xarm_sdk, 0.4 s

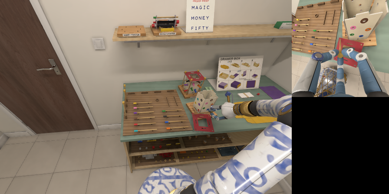R 516 -278 965, 56 34 -75, -22 -82 -53, 10, tips 0 -13 147, 11 6 147, -11 7 146. Base. Head -2 43. Camera 23 148 1563, 73 -2 -68, -3 -100 0
arm.set_servo_cartesian([516.1, -278.5, 964.6, -144.7, -22.8, -30.2])
arm.set_gripper_position(58)
arm.move_thumb(0.0, -13.1, 146.8)
arm.move_index(11.3, 5.7, 147.0)
arm.move_middle(-11.0, 6.5, 145.6)
base.move(0.0, 0.0, 0.0)
head.move(-1.6, 43.2)

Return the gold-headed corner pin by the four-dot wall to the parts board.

arm.set_servo_cartesian([519.3, -285.2, 971.6, -148.2, -17.2, -26.3])
arm.set_gripper_position(0)
arm.move_thumb(0.0, -4.7, 143.0)
arm.move_index(1.9, -1.7, 141.7)
arm.move_middle(-3.5, 1.7, 141.3)
base.move(0.2, 0.0, 0.0)
head.move(-1.7, 43.1)
